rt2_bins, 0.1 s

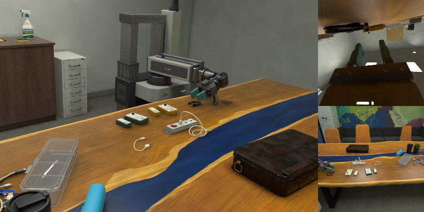R 441 -102 58, -14 -91 -39, 99 -15 0, 40. Base. Camera 1457 -1308 545, -69 64 -33, 67 74 6

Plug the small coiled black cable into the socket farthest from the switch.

0 128 128 128 128 128 128 217 128 128 128
